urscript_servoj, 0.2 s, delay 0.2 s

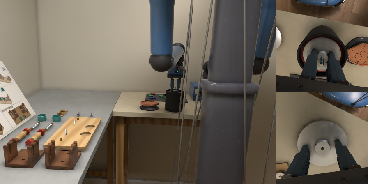R joints -19 0 86 0 -87 -11, 414 -103 23, 0 0 -100, -50 87 0, 54. L joints -22 0 102 0 -102 18, 412 82 112, 0 0 -100, 8 100 0, 23. Torso joints 823. Base. Camera -934 331 409, 97 -3 -22, -3 -100 3
servoj([-0.3283, 0.0008, 1.5061, -0.0031, -1.5106, -0.1963]) # right
rq_move(108) # right
servoj([-0.3859, 0.0050, 1.7801, -0.0012, -1.7868, 0.3103]) # left
rq_move(194) # left
set_torso([0.823])
set_base([0.000, 0.000, 0.0000])

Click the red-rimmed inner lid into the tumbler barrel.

servoj([-0.3293, -0.0002, 1.5007, -0.0031, -1.5026, -0.1952]) # right
rq_move(217) # right
servoj([-0.3859, 0.0049, 1.7811, -0.0022, -1.7842, 0.3098]) # left
rq_move(164) # left
set_base([0.000, 0.000, 0.0005])
